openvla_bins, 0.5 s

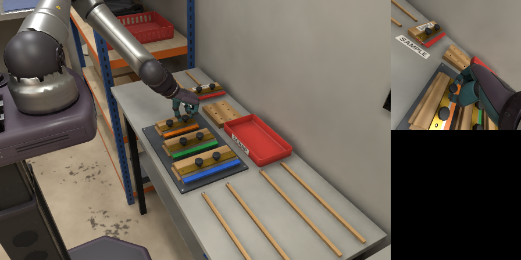R -32 -46 1124, 0 79 61, 89 -28 36, 16, tips 15 24 125, 15 66 125, 7 45 69, -10 42 62, -21 41 56. Base. Camera 1552, 0 -79 -61

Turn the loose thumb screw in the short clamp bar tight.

128 128 128 128 128 128 11 116 137 127 139 120 127 128 128 128 128 128 128 128 128 128 128 128 128
